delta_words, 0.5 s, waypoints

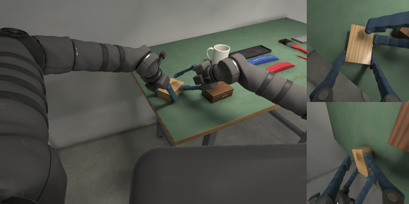R 99 466 667, -56 58 59, 40 82 -42, 44. L 31 505 632, 30 87 40, 81 0 -59, 69. Camera 529, -3 65 76, 100 4 0

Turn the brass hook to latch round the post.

R left 5 near 7 L right 0 close 13
